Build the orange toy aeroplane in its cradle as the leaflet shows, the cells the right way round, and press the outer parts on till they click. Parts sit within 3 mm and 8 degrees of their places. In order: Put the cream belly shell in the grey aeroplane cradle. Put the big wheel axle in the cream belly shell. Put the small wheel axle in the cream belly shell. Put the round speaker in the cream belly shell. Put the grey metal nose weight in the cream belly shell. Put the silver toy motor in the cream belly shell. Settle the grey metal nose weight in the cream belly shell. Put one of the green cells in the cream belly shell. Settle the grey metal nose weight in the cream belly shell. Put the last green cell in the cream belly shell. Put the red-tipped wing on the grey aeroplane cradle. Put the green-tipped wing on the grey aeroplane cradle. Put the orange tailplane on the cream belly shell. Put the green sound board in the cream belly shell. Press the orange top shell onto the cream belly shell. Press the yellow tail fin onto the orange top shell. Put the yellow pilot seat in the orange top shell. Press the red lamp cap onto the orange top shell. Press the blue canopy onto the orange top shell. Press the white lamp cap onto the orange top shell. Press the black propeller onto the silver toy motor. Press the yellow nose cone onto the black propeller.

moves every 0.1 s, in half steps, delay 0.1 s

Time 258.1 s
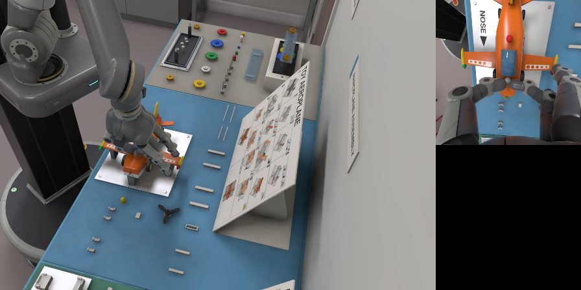C548 R460702416500599515597503477004t500484659i530595676m500512660r470595676e421570471

hold
R498500499
R498504499
hold
R500504500
hold
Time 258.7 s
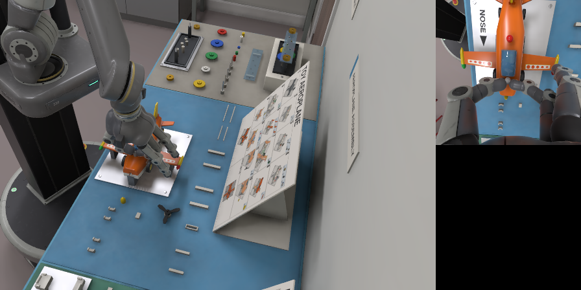C548 R460702416500599515597503477004t500485659i530595676m500512660r470595676e422571471

hold
Rt500511493m500482489
Rt500500499m500499500
Rt500498500m500501500
Rt500497500m500503500
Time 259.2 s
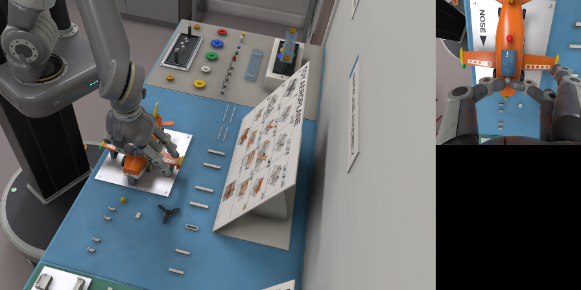C548 R460702416500599515597503477004t500484659i530595676m500511660r470595676e422571471

Rt500496500m500505500
R500500500t500493500i500508496m500508500r500508496
Rt500495500i500517491r500517491
Ri500517490m500504500r500517490
Rt500500499i500516489r500516489
